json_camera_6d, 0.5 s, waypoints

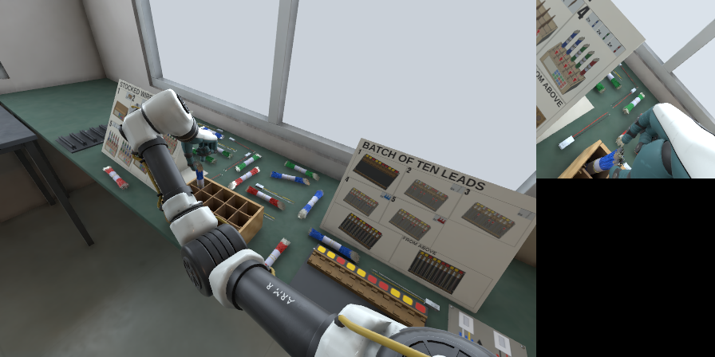R -205 -49 676, -9 78 62, 29 -57 77, 19, tips 15 23 125, 15 71 126, 7 44 73, -10 41 65, -21 40 59. Base. Head -40 32. Camera 1338, 9 -78 -61
{"arm": {"position": [-0.205, -0.049, 0.676], "rotation": [-0.953, -0.246, 0.178, 0.292, -0.573, 0.766], "gripper": 0.019, "thumb": [0.015, 0.023, 0.125], "index": [0.015, 0.071, 0.126], "middle": [0.007, 0.044, 0.073], "ring": [-0.010, 0.041, 0.065], "little": [-0.021, 0.040, 0.059]}, "base": [0.000, 0.000, 0.000], "head": [-0.700, 0.551]}

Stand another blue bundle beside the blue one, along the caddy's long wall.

{"arm": {"position": [-0.152, -0.090, 0.681], "rotation": [-0.955, -0.253, 0.155, 0.275, -0.558, 0.783], "gripper": 0.020, "thumb": [0.015, 0.023, 0.125], "index": [0.015, 0.071, 0.126], "middle": [0.007, 0.044, 0.074], "ring": [-0.010, 0.040, 0.066], "little": [-0.022, 0.039, 0.060]}, "base": [0.000, 0.000, 0.000], "head": [-0.698, 0.551]}
